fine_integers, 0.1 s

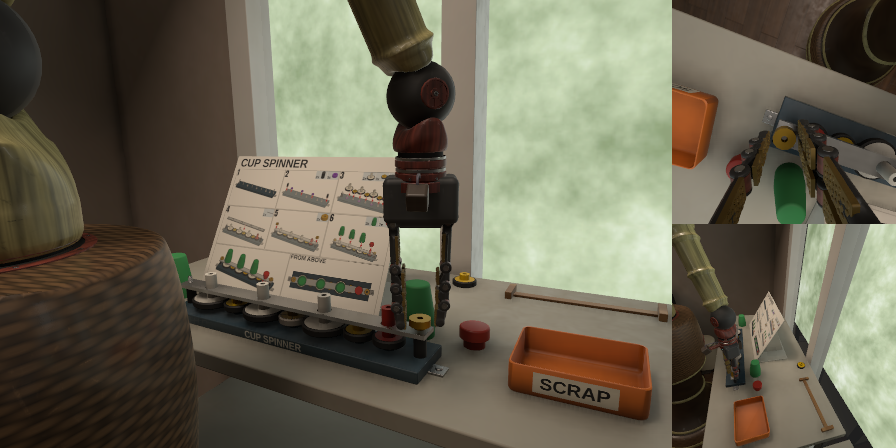R 307 -385 86, 0 0 -100, -17 99 0, 36. Camera -302 -488 338, 92 33 -21, 33 -94 -4
30733,-38483,8589,-2645,31257,35,3632

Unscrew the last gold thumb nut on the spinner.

30765,-38499,8616,5267,30931,29,3636
